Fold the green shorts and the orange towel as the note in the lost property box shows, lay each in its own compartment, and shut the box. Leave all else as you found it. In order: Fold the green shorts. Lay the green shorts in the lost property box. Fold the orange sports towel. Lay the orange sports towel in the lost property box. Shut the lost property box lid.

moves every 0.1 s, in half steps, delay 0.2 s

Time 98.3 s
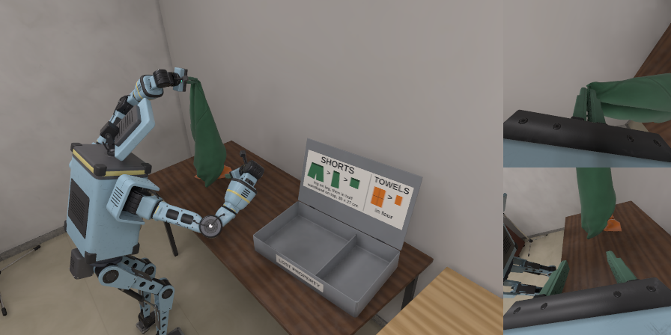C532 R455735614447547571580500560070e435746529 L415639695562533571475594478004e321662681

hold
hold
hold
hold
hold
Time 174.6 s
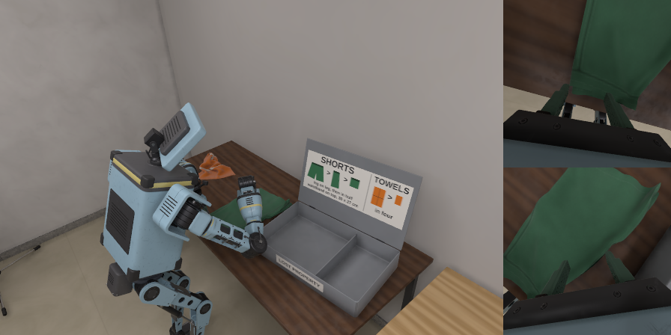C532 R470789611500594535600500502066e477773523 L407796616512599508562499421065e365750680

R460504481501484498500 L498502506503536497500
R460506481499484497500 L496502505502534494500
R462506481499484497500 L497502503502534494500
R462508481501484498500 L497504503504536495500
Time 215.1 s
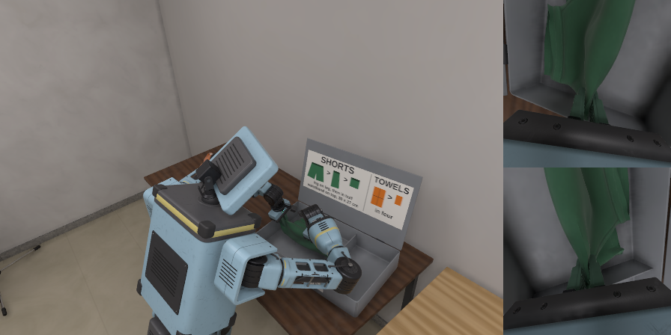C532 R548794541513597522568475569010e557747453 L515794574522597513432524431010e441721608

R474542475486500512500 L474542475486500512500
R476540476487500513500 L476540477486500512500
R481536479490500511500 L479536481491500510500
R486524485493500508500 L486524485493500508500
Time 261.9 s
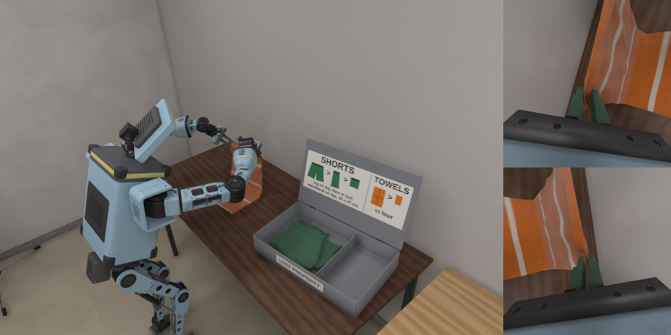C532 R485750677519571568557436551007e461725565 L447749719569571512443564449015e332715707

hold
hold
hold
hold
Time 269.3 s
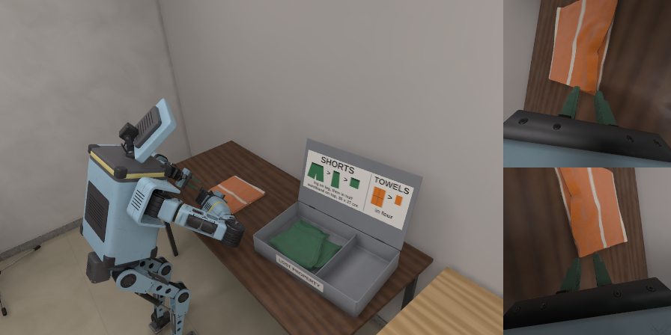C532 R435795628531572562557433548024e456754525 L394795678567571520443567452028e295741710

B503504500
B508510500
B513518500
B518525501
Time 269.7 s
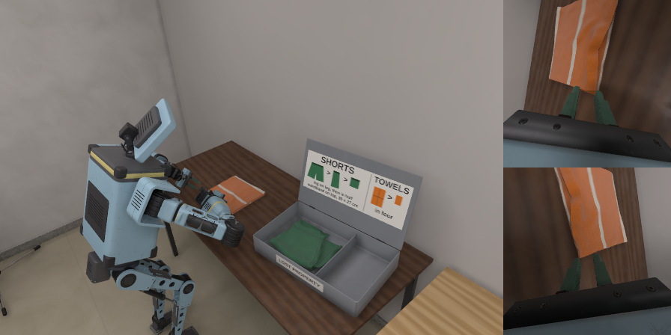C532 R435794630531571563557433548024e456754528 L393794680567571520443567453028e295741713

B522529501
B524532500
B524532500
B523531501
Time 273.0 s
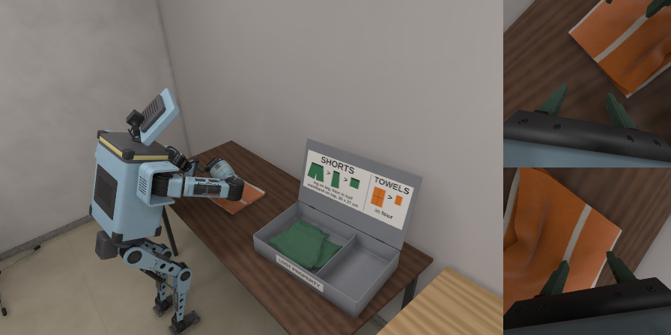C532 R436799691519588544502454589070e455743596 L396798704551581528492537408070e311757739

R508504534486478491500 L507506483483476501500
R506504533485478489500 L507504483485474500500
R506504533485478489500 L508504482485474500500
R506504533486480491500 L510504482485474500500
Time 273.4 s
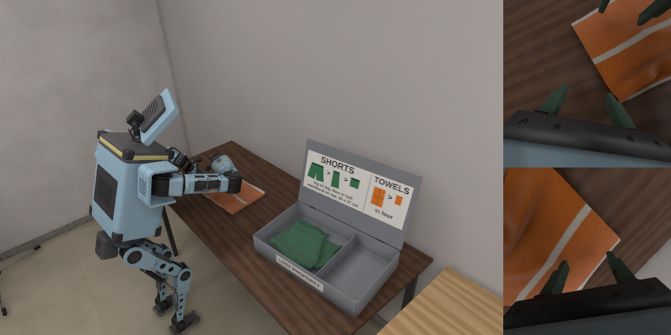C532 R438800698519591537484466592070e453739606 L398799700545585527510526404070e316761735

R508504534486480491500 L510506482485474500500
R508504534484478491500 L508506482484474499500
R508504534484478491500 L507504483484474499500e516512484
R508502534485478489500 L507504483485476500500
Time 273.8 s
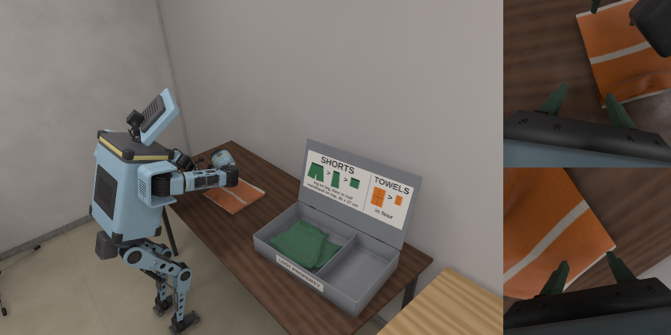C532 R439801705520593529467478592070e448737616 L400800696540588526529515405070e320766730

R508504534485478489500 L510504482485476500500
R508504534486478491500 L510504482484474499500
R508504534486478491500 L510504482483474501500
R509504537485478489500 L510506482485476501500
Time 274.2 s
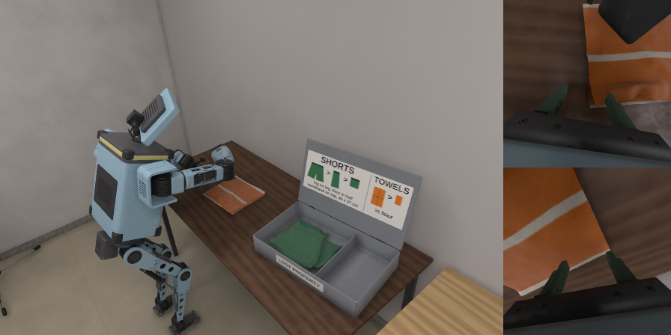C532 R441802713523595521450492586070e441735627 L402801692536591522547503412070e323769726

R508504534486478491500 L507504483485476500500
R506502527488482492500 L507504485488480498500
R505502518492488493500 L506502489492486499500
R503500511497494497500 L502502494496492501500
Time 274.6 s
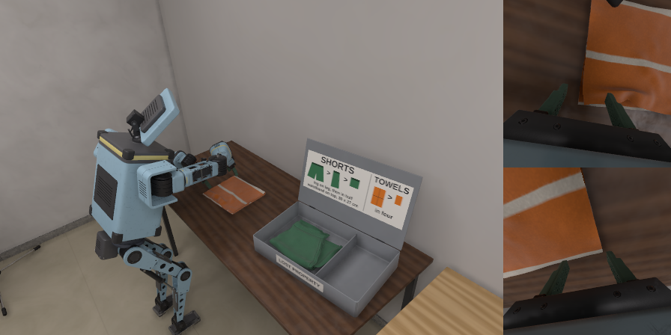C532 R443802720526596515436505577070e431734637 L404802689532593518563493422070e326773721

L501500498
hold
hold
R500510500 L500510500
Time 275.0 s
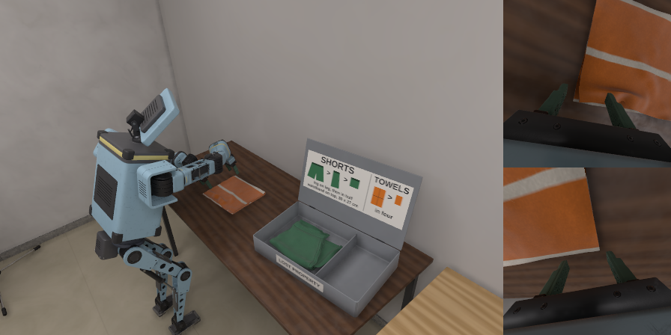C532 R443802722527595513434509574070e429734639 L404802688531594516567491426070e326773720

R499520502 L499520502
R496530505 L499530502
R496534507 L501536503
R496538505 L499538502e490506499
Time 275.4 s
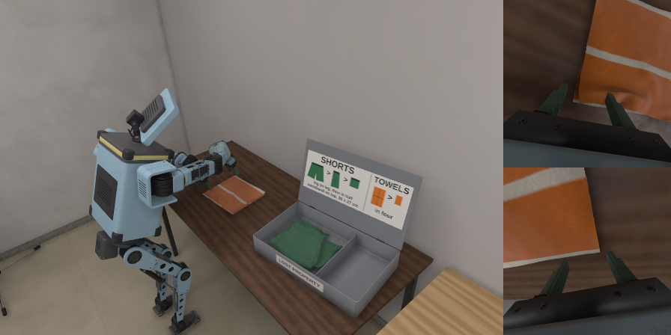C532 R443805722527595513434509574070e427737639 L404805688531594517567491426070e325774720

R498536506 L500536500e489504501
R498530506 L500530500
R496522505 L500522500
R499512502 L499512502
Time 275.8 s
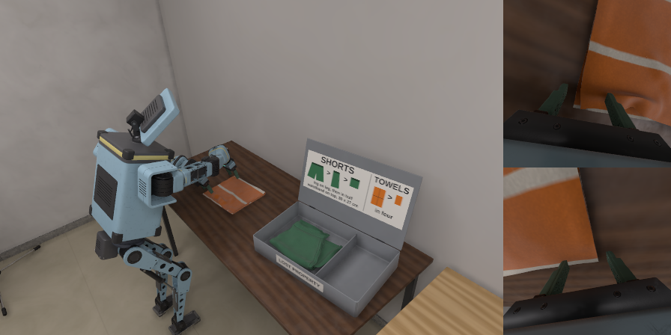C532 R442813724527595513434509574070e421741642 L405813688530594517567492426070e323776719

hold
L500506500500500500500
hold
hold
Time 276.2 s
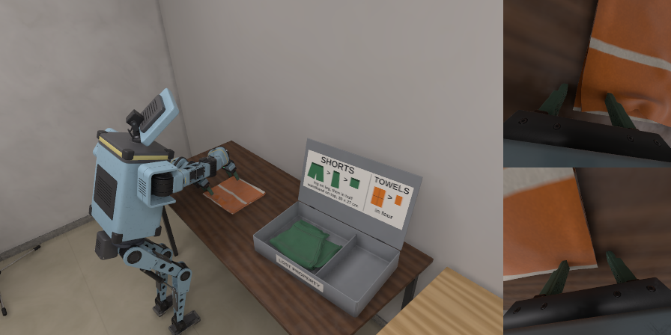C532 R442815724527595513434509574070e419741643 L405814688531594517566491426070e323776719

hold
R500504500
R500508500
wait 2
R500508500498500499460 L500506500499500502460
R500508500498500499460 L500506500500500500460
R503508499498500499460 L499506502500500500460
R505508497500500500460 L499506504499500502460
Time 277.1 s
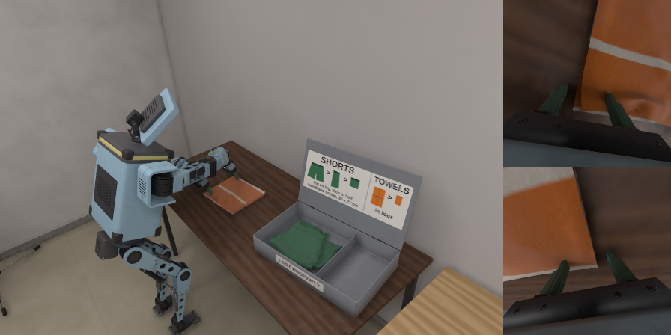C532 R441816724527595514433508574059e419742643 L405815688531594517566491426064e323776719

R499508502502500501490 L499508502499500502490
R497508503501500503490 L497508503501500503490
R497510501499500502490 L497508501501500503490
R498508499499500502492 L499508502501500503490
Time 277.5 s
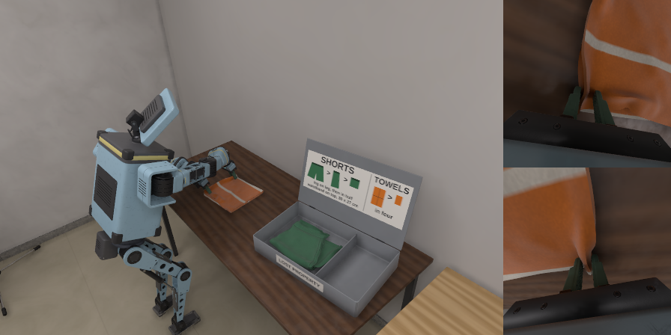C532 R442815724528595513434509574022e419742643 L405814688532593516566490426030e322776719

R500510500500500500494 L499508502499500502490
R500510500500500500495 L499508504499500502492
R500510500499500502495 L499510502501500503492
R500510500499500502495 L499510502501500503494
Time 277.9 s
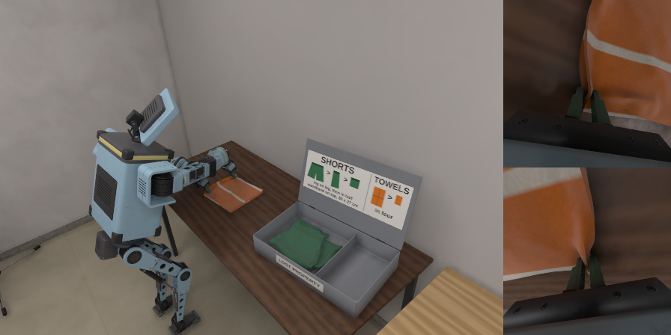C532 R442815724528595513434509574010e419742643 L405814688532593516566490426013e322776719

L499510502499500502494
L499510502499500502495
hold
L502510501499498502495
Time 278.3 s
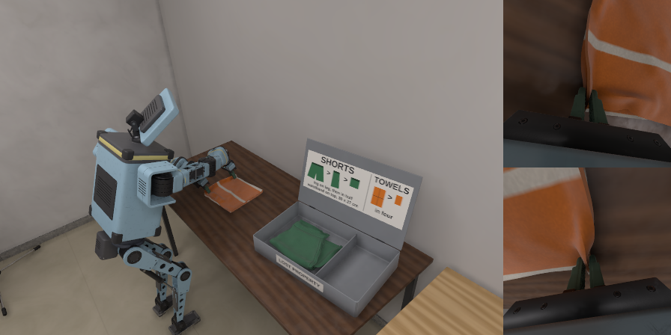C532 R442815724528595513434509574009e418742643 L405814688532593516566491425009e322776719

L502510501499498502495
L499510502
hold
hold
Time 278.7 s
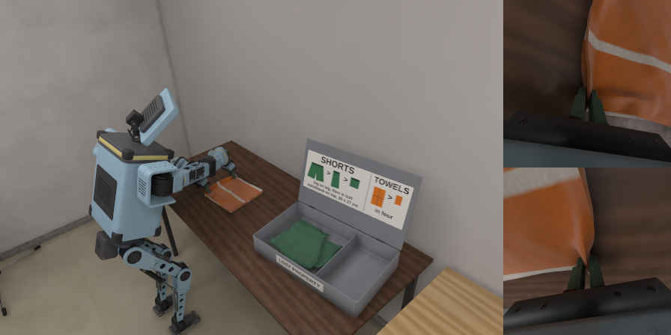C532 R442815724528595513434509574009e418741643 L405814688532593516566490426008e323776719

hold
R501496498501500503500 L502500501501500503500
R501482496503500503500 L502486501503500503500
R504466493503500503500e544474481 L505472497504500506500
R506454489504500506500 L509458492504500506500
R509450486506500506500 L511454487507500504500
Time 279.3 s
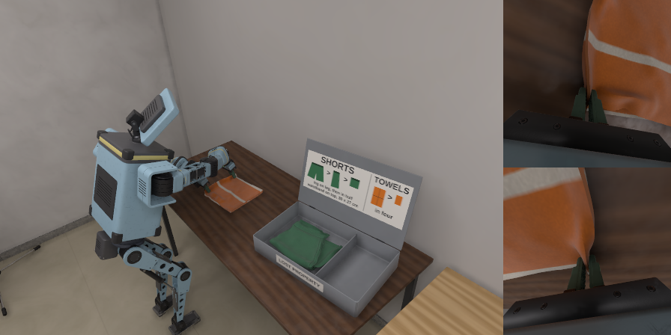C532 R442813724527595514433508574008e425739640 L405812688530594518567492426007e325775719

R514454483508500509500 L514456483508500507500
R519456479508500509500 L519458479508500509500
R523460474508500509500 L525460474508500507500e561464488
R521472475506500506500 L523470476506500506500e555456499
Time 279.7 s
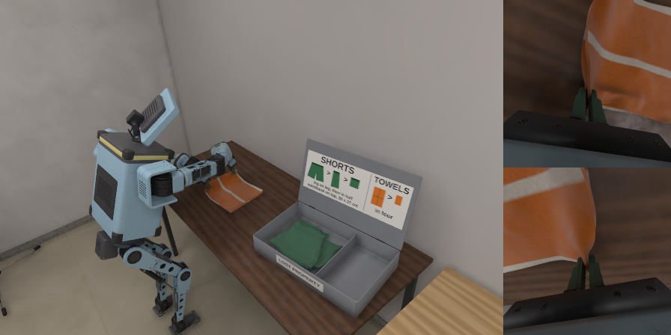C532 R444802721522596519433501574008e436733632 L407802685526594522567499425007e335772716

R516480482505500504500 L518478483504500506500e541460503
R507492490 L509490492e521476500
Le506492500
hold
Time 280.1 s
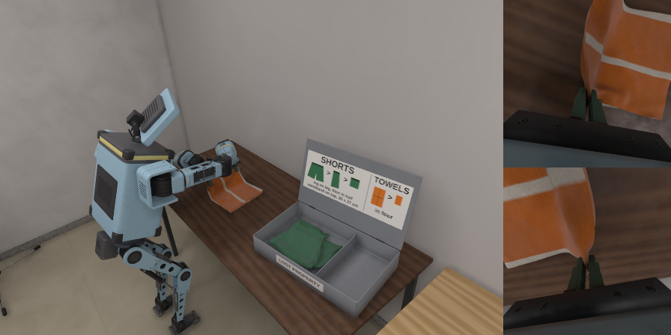C532 R449796716519595523433495574008e443731626 L412796680522594526566505425007e344764716

hold
hold
hold
hold
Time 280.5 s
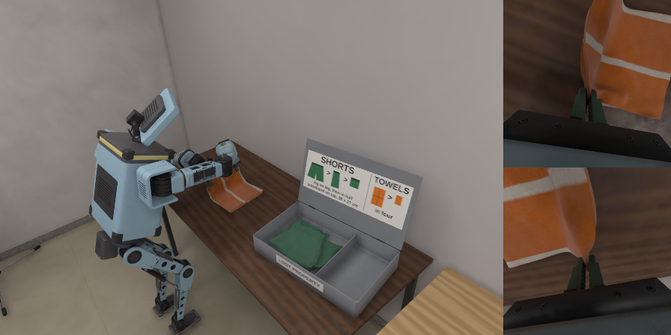C532 R449796716519595523433495574008e443731626 L412796680522594526566505425007e344764716

B500496500
B500489500
L501500496 B500481500
B500475500
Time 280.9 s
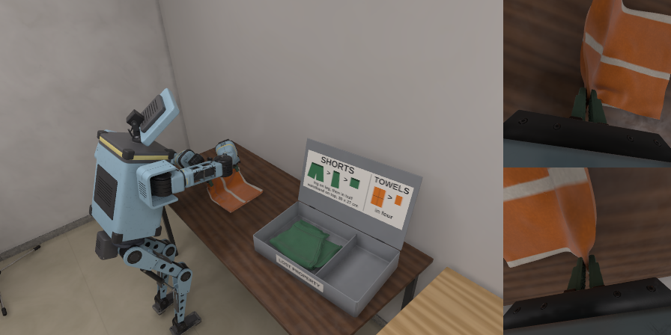C532 R449796715519595523433495574008e444731624 L413796679522594526567505425007e345764714

B500471500
B500468501
B500468501
B500470500
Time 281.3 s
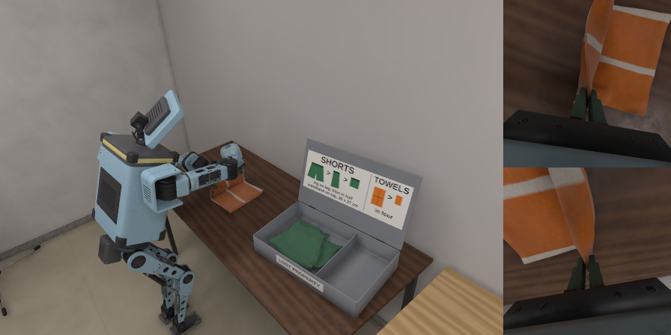C532 R458796705519595523433495574008e452731615 L421796670522594526567505426007e353764705

B500473500
B500479500
B500486500
B500493500
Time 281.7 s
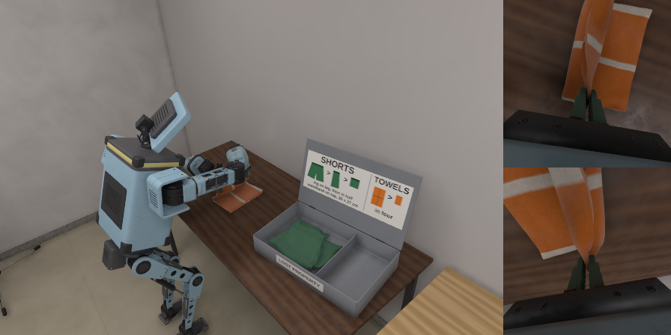C532 R466796696519595523433495574008e460731607 L429796661522594526567505426007e361764696

hold
hold
hold
L500500500
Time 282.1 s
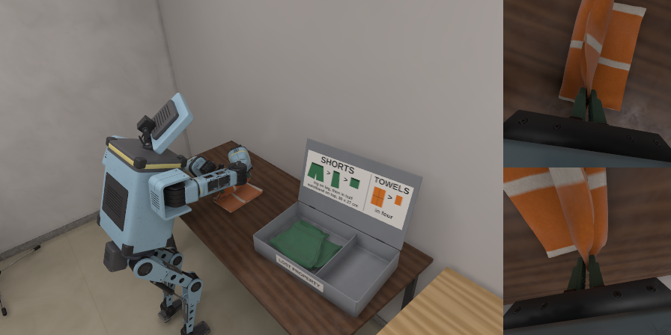C532 R467796695519595523433495574008e461731605 L430796660522594526567505426007e362764695

hold
hold
hold
hold
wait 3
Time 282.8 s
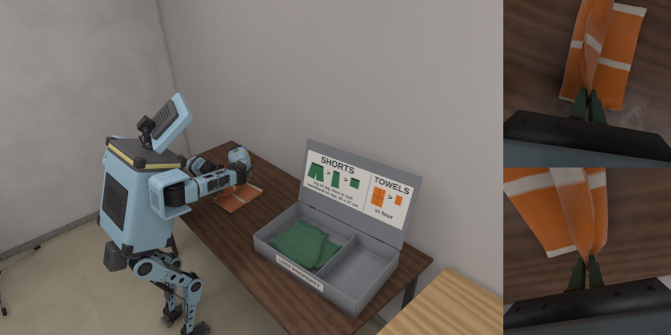C532 R467796695519595523433495574008e461731605 L430796660522594526567505426007e362764695

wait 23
R504504495503500503500 L504504495501500503500
R507510490505500504500 L510510489505500504500e519486493
R513516485506500506500 L516516484508500507500e532474491
R514518483510500509500 L517518480510500507500e538470485
R517520480510500509500 L517520478510502507500e538470481
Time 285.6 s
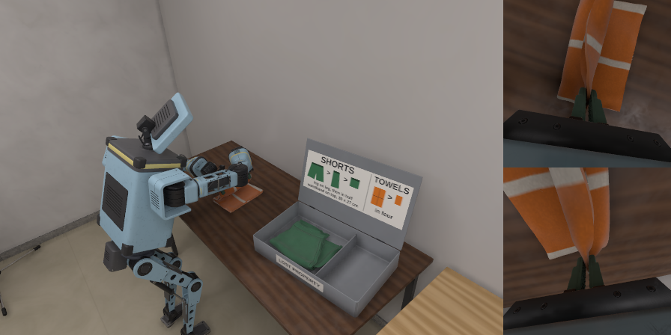C532 R468798693516595526433491574008e463733602 L432798658519594529567510426007e366761694

R517520480510500509500 L519520479510502507500e539470477
R516522482510500509500 L519520481510500509500e538474472
R516522482510500509500 L519520479508500509500e534484465
R516520482510500509500 L519520479508500509500e527492460
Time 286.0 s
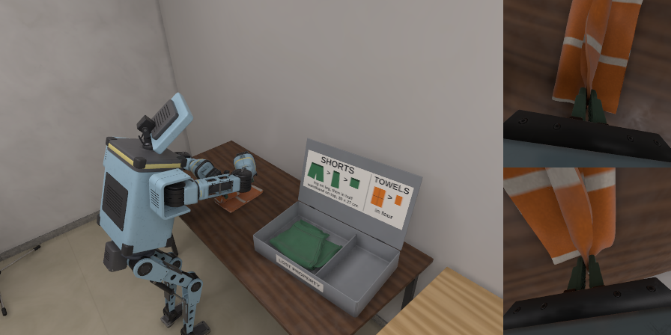C532 R472803689510594533434481573008e468737594 L436803653513592537565520427006e375755688

R516520482510502507500 L517520480508500507500
R511518485508500507500 L514516483508500507500
R507512490506500506500 L510512489
R506506496 L504506493503500503500
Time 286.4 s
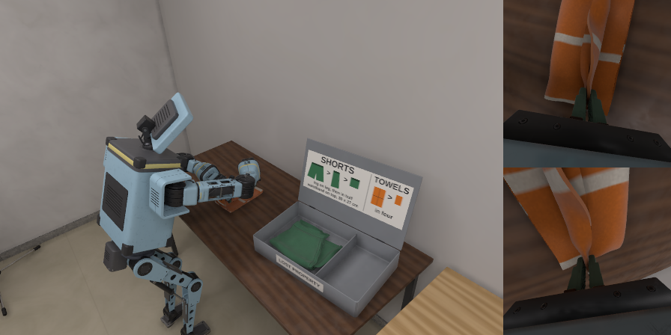C532 R475807685504592539436472572008e470740588 L440807649508590542564528428006e380754680

hold
R500500500
hold
hold
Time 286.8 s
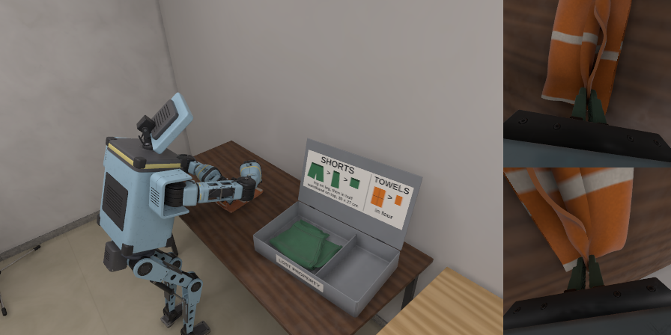C532 R476808685503591540437471571008e470741586 L440808648507590543564530429006e381754677

R503500499500500500522 L503500497500500500524
R503502497 L506502494
hold
R501500498 L503500499
hold
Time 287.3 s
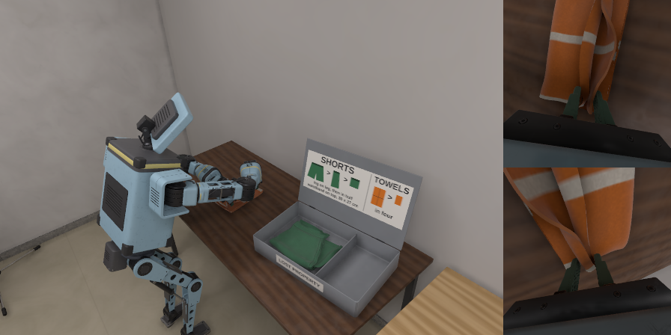C532 R477808684503591540437471572030e470741586 L441808647507590543564530429030e382754676

hold
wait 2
R507502492497500497500 L506502494497500497500
R516502484494500494500 L513504485494500494500
R523502474490500491500 L520502477490500491500
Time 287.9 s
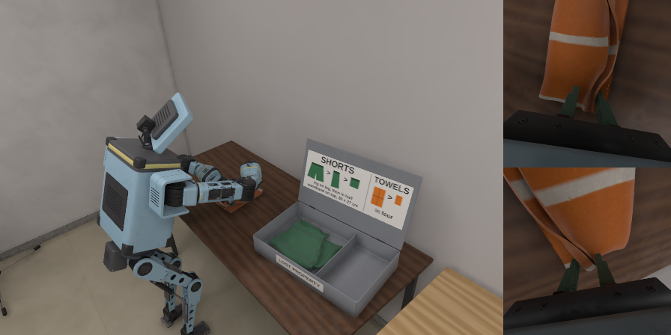C532 R477808684503592540436471572030e471741586 L442808647507590543564529429030e382754676

R527502467489500490500 L526500471487500487500
R532500464485500487500 L532500466485500487500
R532498464485500487500 L532498466485500487500
R526494473487500489500 L523494476487500487500
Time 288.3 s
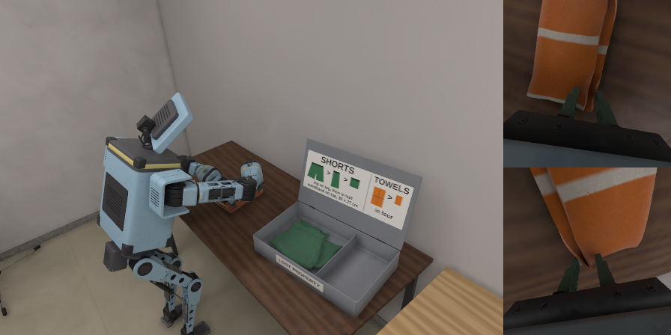C532 R482808678510594533435481573030e472739584 L446808641514592536566518427030e382755674

R516490484489500490500 L511490485490500491500
R504482493 L506482494494500494500
R499472497497500497500 L502472501497500497500e501486515
R500460500497500497500 L499462502497500497500
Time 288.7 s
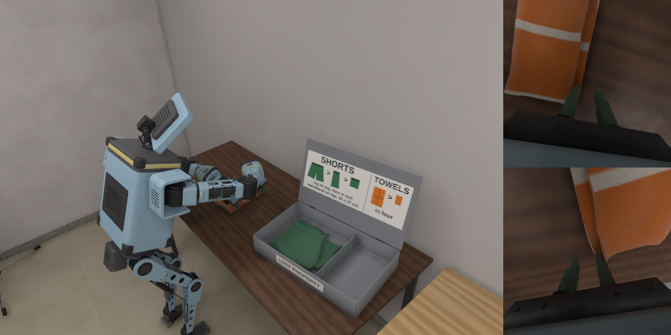C532 R487807673518595524433494574030e473736583 L451806636521594528567507426030e382756674

R499454504 L497456501
R499458504498500499500e505472504 L497458501498500499500
R497468501 L499468502
R497484501 L499482502
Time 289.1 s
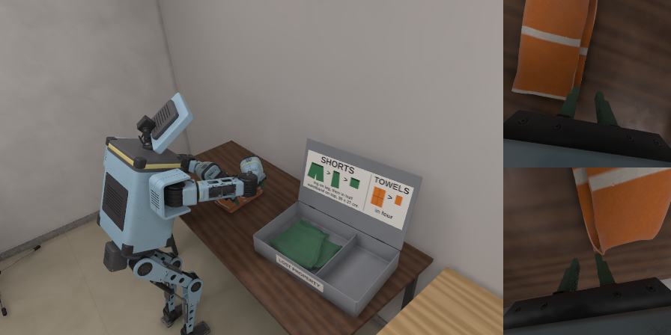C532 R487798673519595523433496575030e474731584 L450798637523594526567504426030e383752677

R500494500
hold
hold
hold
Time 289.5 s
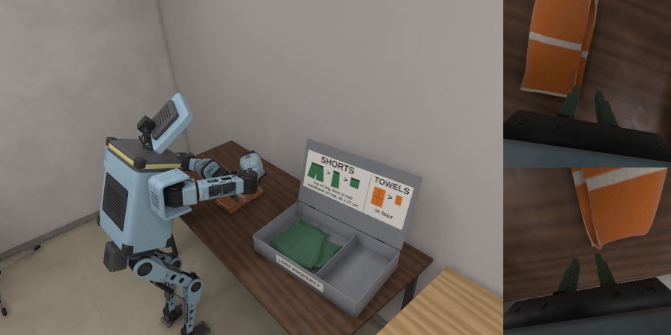C532 R486795673519596522433496575030e474730584 L450795637523594526567504426030e383751677

R499498491499506502540 L494498504500508500540
R498494480498514506500 L486496512500516500500
R497490472499522508500 L477494520502522501500
R494490467499526510500 L472494522502526501500
R491492463498526512500 L470494522502528501500e475492546
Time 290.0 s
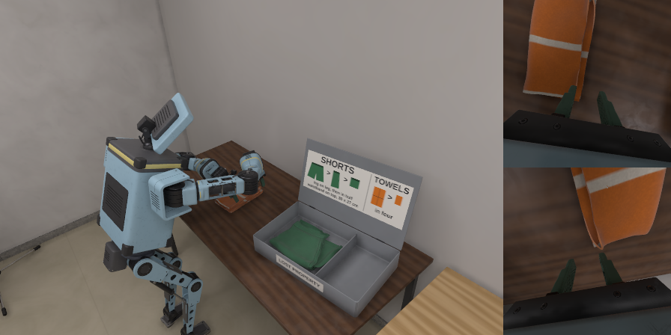C532 R486794670518596520439495579058e475729581 L448794639525594524561504421054e381751682

R488494465498528512500 L472496522502528501500e475490545
R485494468498528512500 L474496523502528501500
R483496469498528512500 L472498522503528503500
R482496471498528512500 L474498521503528503500
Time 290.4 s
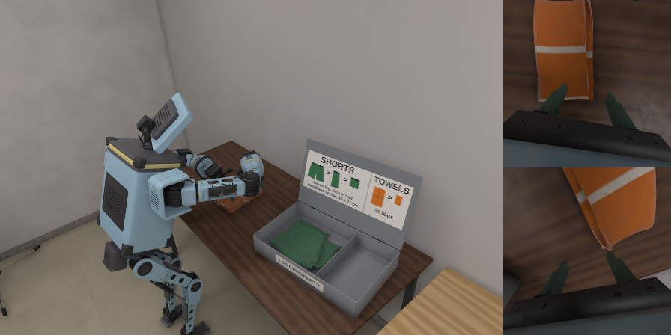C532 R484792663514598516458491590070e477729575 L442793644530593520542506410070e375750692

R480498470496528511500 L477498520501528503500
R479498472498528512500 L479498519502528501500
R479498474498528512500 L479498519502530501500
R477500474499526510500 L482500517502530501500
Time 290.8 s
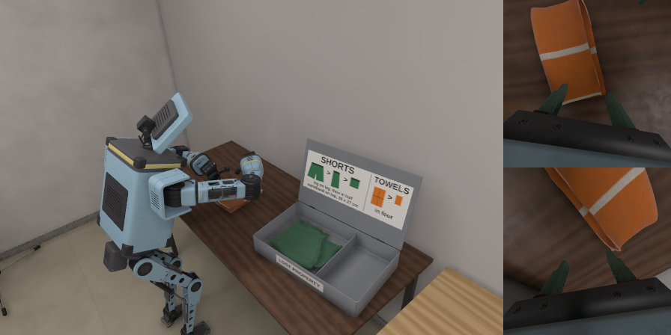C532 R480791656508599513479489597070e478730571 L436792648532593515522508403070e369749700

R474500475499526510500 L482500515502528501500
R472500476500528513500 L485502514503528503500
R471500478503528511500 L485502514503528503500e479484525
R471504480503528509500 L487502515504528501500
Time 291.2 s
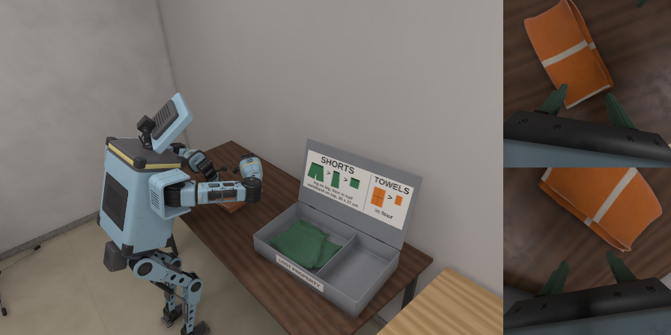C532 R474791651503599511500489599070e479731566 L432792652535593509500510400070e363747706

R469504484505528510500e502502473 L487502513503530499500
R466506487508526509500 L488506511502530501500
R464508488508526509500 L487508513504528501500
R459512489508528509500 L487510513504528501500
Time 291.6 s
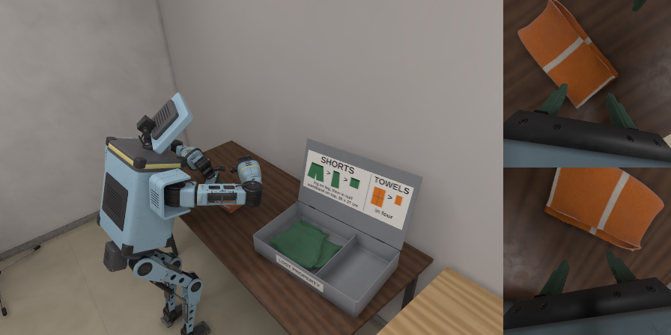C532 R468791647498599515522486596070e479732560 L430793655536593504477513403070e358744711

R459510491508528509500 L490510511504528501500
R456512492508526509500 L492510512504528501500
R453514495508526509500 L493512510504530501500
R453516497508528509500 L493514510504530499500
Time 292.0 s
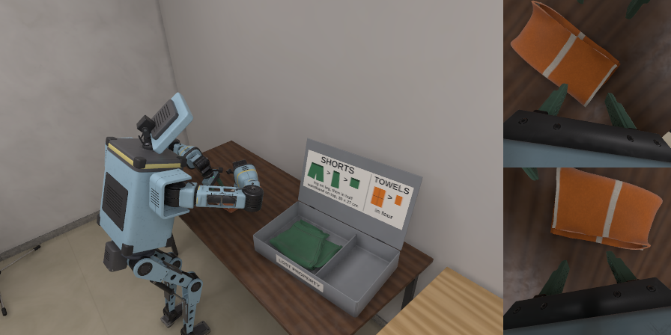C532 R459794645495597522543482589070e479736556 L427795657535594499457515411070e354743715

R450518499508528509500 L493516510503528499500
R448520498508528509500 L493516508502528501500
R449520501508526509500 L495516509504528501500
R458516501506522508500 L498512506504524501500
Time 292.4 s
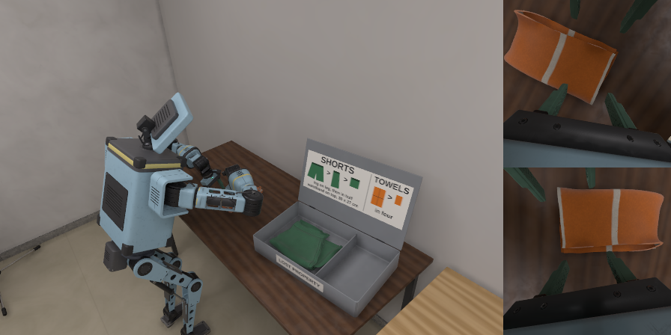C532 R448798644494596529562481576070e477741555 L426798660535594494438518423070e350743717

R470510501504516506500 L499510504502516501500
R485504501 L499506502500508500500
R494502500
hold
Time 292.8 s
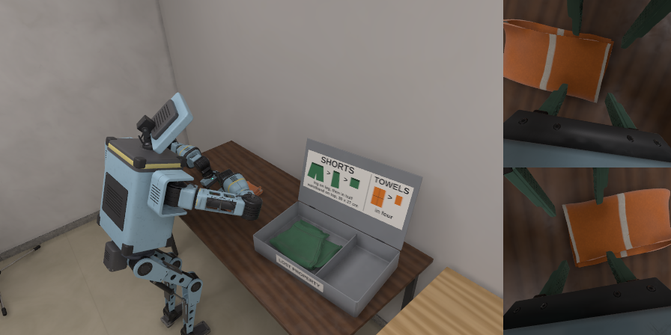C532 R440800644494594534573481565070e476745555 L425800661533594490427519434070e349742718

hold
R500510500 L500510500
R497522501 L497520501e500504500
R494532504e498510506 L496532501
